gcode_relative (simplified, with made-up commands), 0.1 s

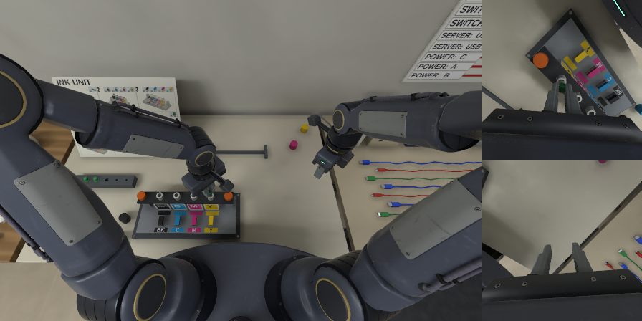R 375 -246 972, 0 0 -100, 68 -73 0, 35. L 327 96 931, -1 0 -100, -69 72 1, 10. Base. Head 0 57. Camera 42 0 1546, 54 0 -84, 0 -100 0

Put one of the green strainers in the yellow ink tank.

T2 G91 G1 X0.1 Y0.2 Z-2.2 A0.0 B0.0 C0.0 S0.2
